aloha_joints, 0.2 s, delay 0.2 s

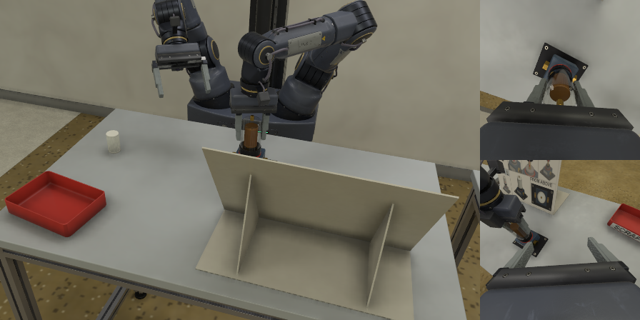R joints -4 5 12 112 -8 21 163, 505 -107 197, 66 39 -64, 51 -86 0, 110. L joints 1 44 42 74 -44 86 -117, 523 75 107, 0 0 -100, 33 -94 0, 53. Torso joints 455. Base. Camera 1467 231 668, -82 -16 -56, -22 97 5
[0.023, 0.770, 0.725, 1.283, -0.766, 1.505, -2.050, 0.48, -0.071, 0.079, 0.208, 1.951, -0.141, 0.374, 2.851, 1.00, 0.455, 0.000, 0.000, 0.000]

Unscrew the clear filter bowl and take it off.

[-0.007, 0.753, 0.665, 1.282, -0.727, 1.486, -1.776, 0.39, -0.071, 0.079, 0.208, 1.951, -0.141, 0.374, 2.851, 1.00, 0.455, 0.000, 0.000, 0.000]
